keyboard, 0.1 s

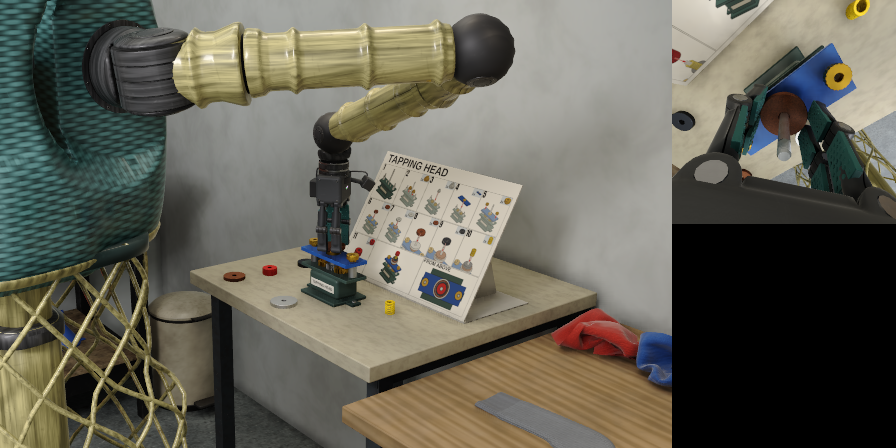R -1 581 1887, 0 100 0, -29 0 -96, 47. Base. Camera 708, 0 28 96, 100 -1 0

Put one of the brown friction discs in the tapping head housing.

> f1 x10
